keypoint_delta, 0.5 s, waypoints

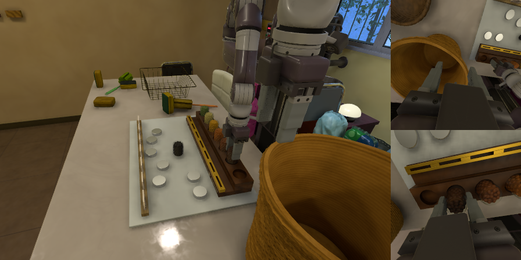R 152 480 615, 0 100 0, -24 0 97, 45. L 145 190 323, 0 100 0, -24 0 97, 59. Base. Camera 582, 2 54 84, 100 -3 0

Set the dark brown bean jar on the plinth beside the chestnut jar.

R501514500496499509500499490 L500500499499499502500500502 B500500500
